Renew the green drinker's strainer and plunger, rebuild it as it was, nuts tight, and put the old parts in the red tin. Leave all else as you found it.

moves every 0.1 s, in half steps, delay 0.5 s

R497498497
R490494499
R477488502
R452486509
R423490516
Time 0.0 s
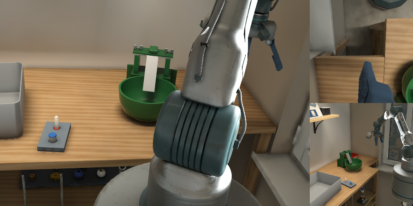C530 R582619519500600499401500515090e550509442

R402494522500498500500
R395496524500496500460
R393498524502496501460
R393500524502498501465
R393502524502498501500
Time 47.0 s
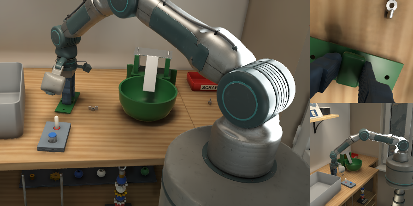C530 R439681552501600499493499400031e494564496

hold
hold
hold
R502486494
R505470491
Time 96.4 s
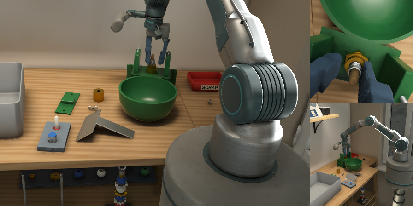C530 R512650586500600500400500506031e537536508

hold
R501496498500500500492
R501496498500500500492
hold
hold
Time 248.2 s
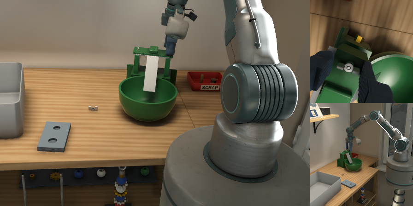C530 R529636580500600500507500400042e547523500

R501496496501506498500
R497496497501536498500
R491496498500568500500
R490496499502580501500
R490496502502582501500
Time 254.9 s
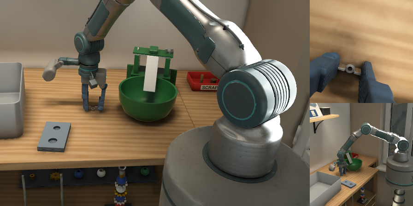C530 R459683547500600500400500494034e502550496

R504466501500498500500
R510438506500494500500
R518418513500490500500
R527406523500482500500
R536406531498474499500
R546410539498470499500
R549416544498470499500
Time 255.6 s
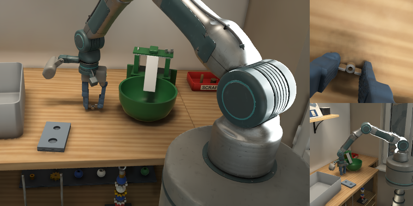C530 R459679547500600501400500494033e503547496

R552420547500468500500
R555422550500466500500
R558426552501466498500
R558428555501468498500
R559430554500472500500
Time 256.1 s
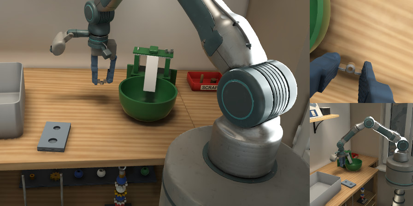C530 R466659553500600500403500478033e512534494

R561434555500474500500
R562444556501480498500
R558460552501488498500
R539488534
R520510514
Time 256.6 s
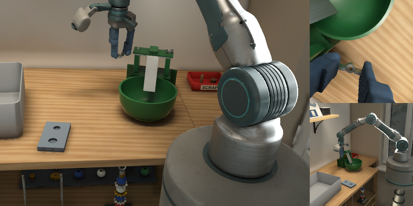C530 R482636569500600500416500446033e524528496

R504512501501500498500
hold
R503498497
hold
hold
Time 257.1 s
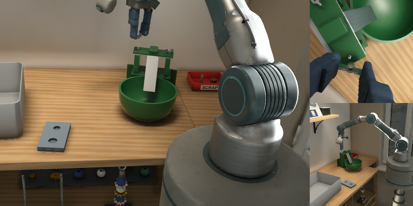C530 R496625583499600500425499434033e531529500

hold
R500508497
R501520498
R501528498
R503528497
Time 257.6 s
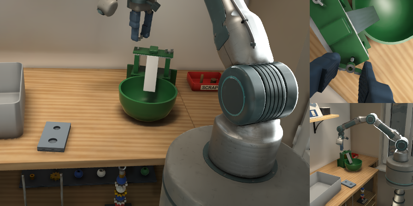C530 R497627584500600500425500434033e531529501

R503524497
R503518497
R503510497
hold
hold
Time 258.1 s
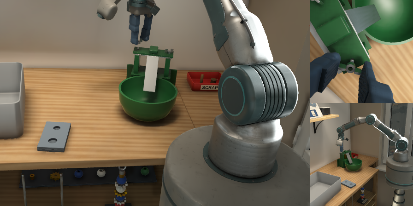C530 R496631584500600500425500434033e531531502

R499500502500544500500
R496498507500588500500
R497498510500604500500
R499498510500598500500
R502498504502560501500
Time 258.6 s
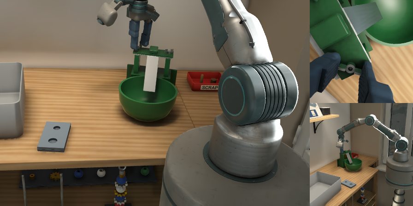C530 R497635584500600500425500434033e531533503

R503498500502522501500
hold
hold
R503498497500498500510
R503498497500498500506
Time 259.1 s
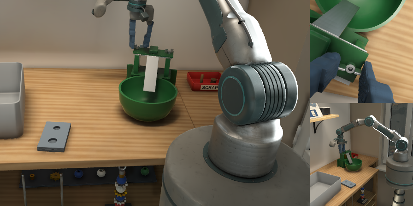C530 R495635586500600500400500497033e530536505

hold
hold
hold
R499492492
R496484483
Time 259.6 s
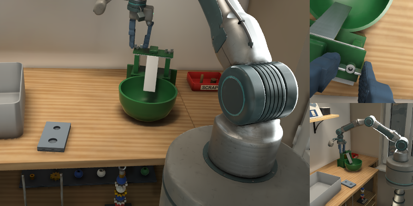C530 R495635587500600500400500506033e530536505

R496482470
R499484467
R511490496
R521496531
R519500548
R515498547
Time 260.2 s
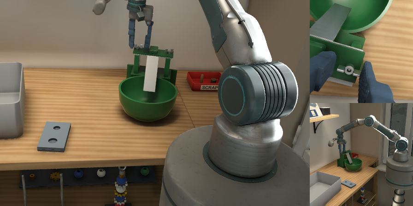C530 R495634586500600500400500506039e530534504

R522498530
R534496513
R542494497
R546496484
R529496467
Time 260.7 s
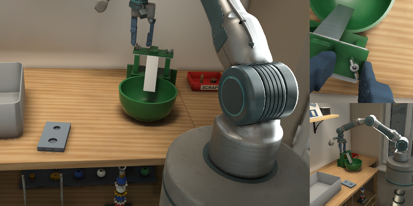C530 R497633586500600500400500506039e531535505

R509496455
R498496451
R493498452
R482500463
R467498480
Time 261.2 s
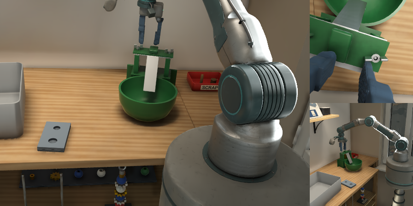C530 R505633591500600500400500506039e535535507

R460498497
R461498514
R477498530
R493498539
R503496545
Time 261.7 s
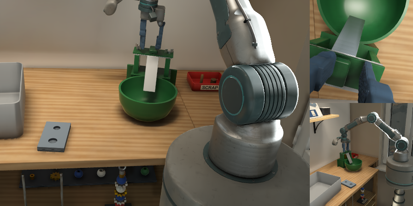C530 R504633581500600500400500506039e535527500

R511496546
R524498531
R535496514
R542494497
R544496485
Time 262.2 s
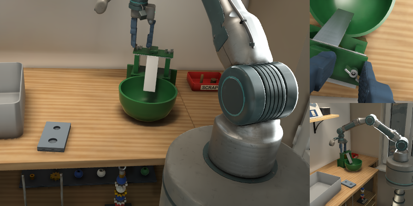C530 R497633585501600500400501506039e531533504

R530496468500500500500
R509496455
R497496448
R493498452
R482500463
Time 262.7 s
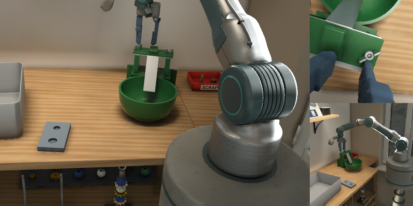C530 R503633592500600500400500506039e534537507

R467498480
R460498497
R461498514
R477498530
R495498540
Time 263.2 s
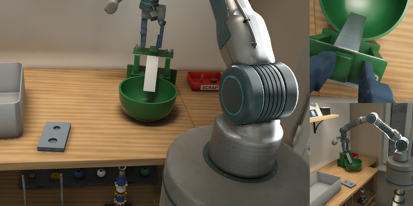C530 R506633582500600500400500506039e535528501

R503496545
R509496545
R524498531
R535496514
R544494498
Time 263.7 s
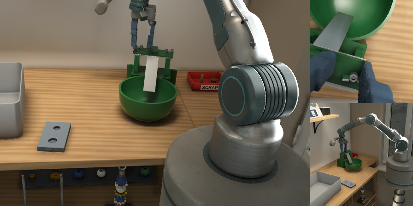C530 R497633583500600500400501506039e531532502

R546496484
R529496467
R508496454
R496496449
R493498452
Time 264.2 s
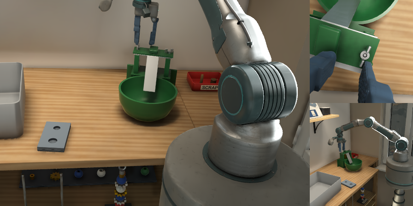C530 R500633593500600499400500506039e532539508

R482500463
R467498480
R462498499
R461498514
R477498530
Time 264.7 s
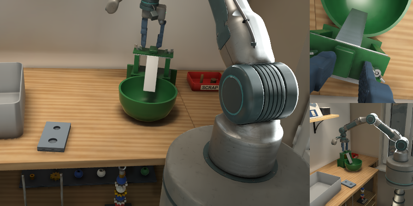C530 R506633585500600500400500506039e536529502

R493498539
R503496545
R511496546
R524498531
R535496514
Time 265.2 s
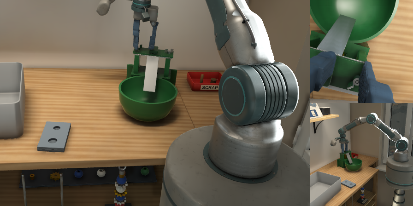C530 R498633581500600500400500506039e532530501

R542494497
R544494485
R530496468
R509498455
R496498449
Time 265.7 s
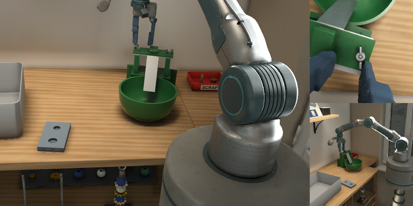C530 R499634592500600499400500506039e532539508

R493496452
R486498461
R478496476
R485488487
R495482490500494500503
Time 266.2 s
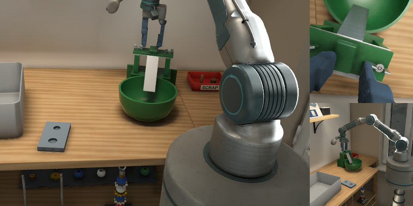C530 R506634587500600500400500506039e536531504

R500482494500456500500
R497490500500418500500
R495496506500400500500
R495498503500396500500
R496498502500396500500
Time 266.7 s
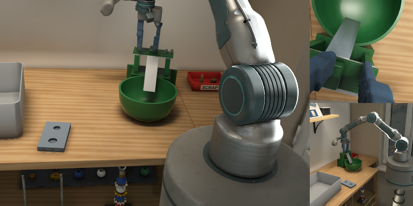C530 R503633579500600500400500506039e534526500

R496498502500396500500
R495502503500396500500
R495506503502404501500
R499510502502440501500
R501512498501478498500
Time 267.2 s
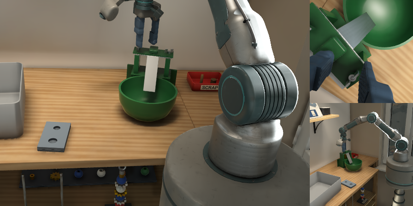C530 R501631580500600500420500440042e533527500

R503508497
hold
hold
hold
R503500500500492500500
